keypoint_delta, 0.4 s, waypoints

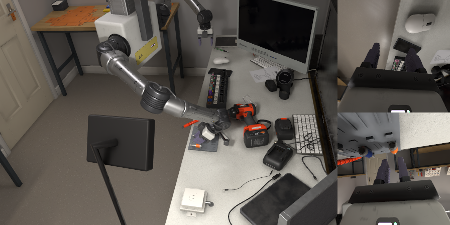R 19 1028 1072, -63 76 16, -23 2 -97, 22. L 133 921 1845, 0 100 0, 98 0 -19, 64. Base. Camera 1091, -7 62 78, 99 12 0

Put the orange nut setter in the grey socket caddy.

R502531496496497500496496500 L500500500 B500500500
